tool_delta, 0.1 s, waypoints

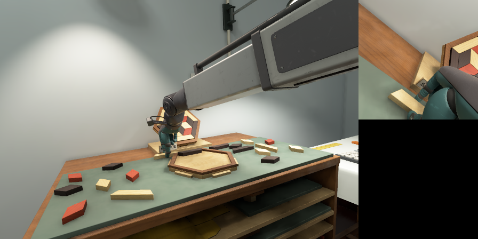R -65 217 695, -2 100 5, -33 -5 94, 2, tips 15 32 122, 15 64 122, 6 35 84, -8 31 76, -18 32 68. Base. Camera 1077, -1 13 99, 100 6 0

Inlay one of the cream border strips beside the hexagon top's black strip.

R495499481499501488498t501512496i502487497m500498496r500499496l501500496 B501500500
